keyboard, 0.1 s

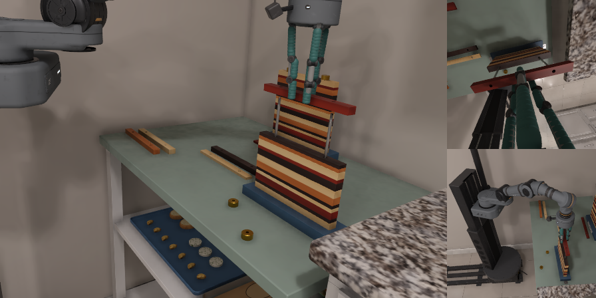R 174 161 809, 0 100 0, 90 0 -43, 32. Base. Camera 442, 2 34 94, 100 -5 0

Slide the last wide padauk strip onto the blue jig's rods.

> f6 x10
